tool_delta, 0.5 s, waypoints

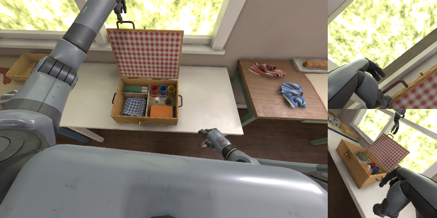R 210 628 155, -14 94 31, -40 -34 85, 29, tips 17 15 123, 26 77 125, 6 44 75, -13 40 66. L -214 333 710, 1 98 19, -5 19 -98, 52, tips 17 -13 124, 27 -81 125, 6 -81 125, -13 -40 67. Base. Head 6 63. Camera 1600, 0 89 46, 100 0 0

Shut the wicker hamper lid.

R500500500500500500501t500500500i500500500m500500500r500500500 L501498504500500500501t500500500i500500500m500500500r500500500
